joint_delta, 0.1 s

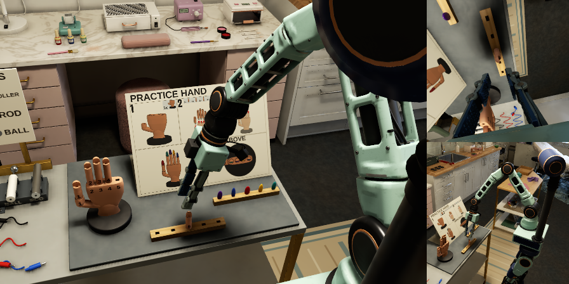R joints 2 36 22 115 12 27 -85, 452 216 146, 0 33 -95, -100 0 0, 36. Torso joints 439. Base. Camera -247 390 901, 74 -25 -63, -28 -96 5

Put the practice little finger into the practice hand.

R513518502517497471485500 B500500500
